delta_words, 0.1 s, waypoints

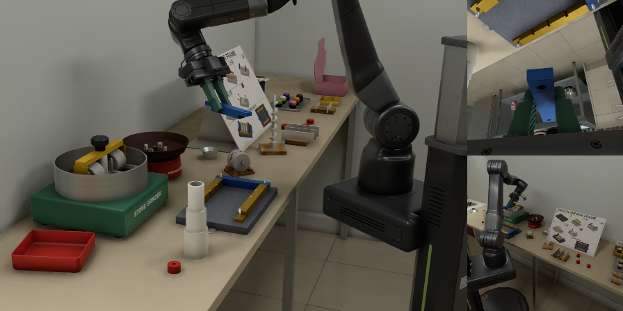R -22 387 1503, 43 76 -48, 74 0 67, 19. Base. Camera 639, 0 32 95, 100 -1 0

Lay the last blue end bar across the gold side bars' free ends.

R down 8 near 5 tipaway 0 close 19 B500500500
